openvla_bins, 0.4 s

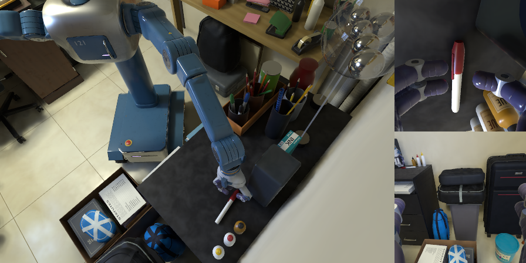R -935 37 813, 78 55 -31, -63 70 -34, 126, tips 0 -75 146, 12 74 147, -12 74 147. L 124 213 790, 18 70 69, 76 35 -55, 25, tips 0 22 129, 12 -20 130, -12 -20 130. Camera 831, -7 -49 -87

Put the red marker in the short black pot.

128 128 128 128 128 128 255 128 128 128 128 128 128 128 128 128 128 133 134 128 128 128 51 128 128 128 128 128 128 128 128 128
